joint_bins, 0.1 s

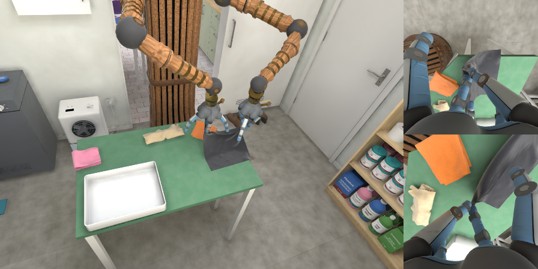R joints 15 91 -125 101 83 -56 103, 580 12 992, 0 0 -100, 97 -25 0, 0, tips 0 -11 184, 116 0 177, 2 3 180, -115 0 177. L joints 51 81 -116 107 72 -69 -74, 608 244 990, 0 0 -100, 71 71 0, 0, tips 0 6 182, 115 0 177, -2 -8 183, -115 0 177. Torso joints 552. Base. Camera 1398 -402 1860, -64 30 -70, 34 94 9

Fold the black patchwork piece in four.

128 128 128 128 127 128 129 0 128 128 128 128 128 128 128 128 128 128 128 128 128 128 128 129 127 128 128 0 128 128 128 128 128 128 128 128 128 128 128 128 128 128 128 128
